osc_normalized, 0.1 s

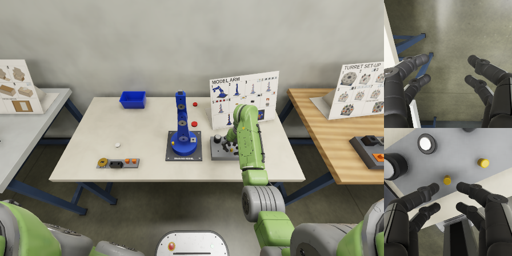R 524 -206 95, 0 0 -100, -43 -90 0, 25, tips 18 -20 146, 18 21 146, -18 21 147, -18 -21 147. L 185 604 202, 0 -1 -100, -100 0 0, 58, tips 18 37 146, 18 -37 147, -18 -37 147, -18 37 147. Base. Head 0 52. Camera 107 1 804, 61 0 -79, -1 -100 0

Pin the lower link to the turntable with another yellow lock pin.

[0.000, 0.000, -0.056, 0.000, 0.000, 0.000, 0.61, 0.000, 0.000, 0.000, 0.000, 0.000, 0.000, 0.000, 0.000, 0.000, 0.000, 0.000, 0.000, 0.000, 0.000, 0.000, 0.000, 0.000, 0.000, 0.08, 0.000, 0.000, 0.000, 0.000, 0.000, 0.000, 0.000, 0.000, 0.000, 0.000, 0.000, 0.000, 0.000, 0.000, 0.000, 0.000, 0.000]
